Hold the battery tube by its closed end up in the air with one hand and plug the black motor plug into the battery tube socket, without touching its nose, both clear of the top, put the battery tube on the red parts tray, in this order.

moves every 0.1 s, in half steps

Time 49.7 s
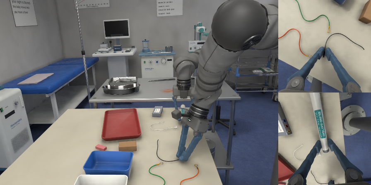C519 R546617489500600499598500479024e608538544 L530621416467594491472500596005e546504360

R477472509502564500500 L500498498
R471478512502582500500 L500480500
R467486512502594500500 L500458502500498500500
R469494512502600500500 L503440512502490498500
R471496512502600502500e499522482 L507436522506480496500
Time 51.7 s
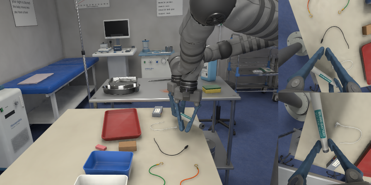C519 R541614496500600500412500452024e609544543 L538607442492599493411496545004e539492379

R500500500498502500500 L500500500500500500500
hold
hold
hold
R508500496500512500500e500496504 L498500496498506502516
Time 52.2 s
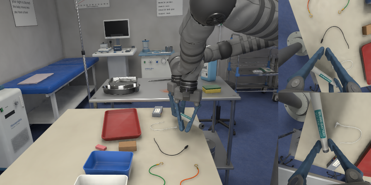C519 R541614496500600500412500453024e609545544 L538607442492599493411496545004e539492379

R517500489500526500500e503496510 L498502492494514504500
R531502482500544500500e507504514 L495502486490522507500
R541504476498558498500e509506516 L495502480486530507500
R550506471498568498500e511510515 L491502477483536509500
R556506467498576498500e509508516 L490504475481538511500
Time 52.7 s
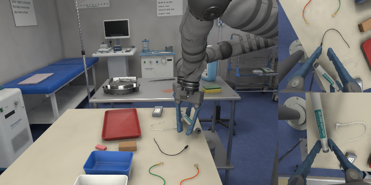C519 R547614492499600500401499483024e611545546 L537607439486598488419496559020e539489383

R558506465500580498500e509512514 L490504475481540513500
R556508467500580498500e509512510 L490504475481540511500
R546516471498566498500e506510506 L493502476483536509500
R535524480498548498500 L493500482486528507500
R521524489498528498500 L495500488490518507500
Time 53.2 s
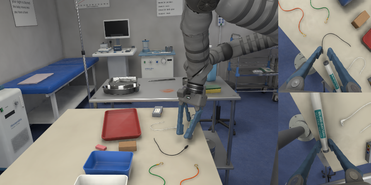C519 R558617485500600500406500533024e613548548 L535608434475595481438499579020e538485391

R510520493 L498500494494510504500
L498502496
hold
hold
R500500500500500502500 L500500500
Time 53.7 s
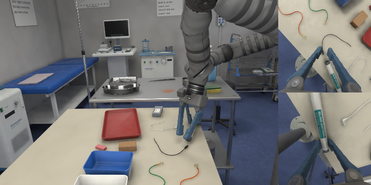C519 R559620484501600500408501539024e613550548 L535608433472594480442500581020e538484393

hold
hold
hold
L502504500500494500500
L502510498500488500500
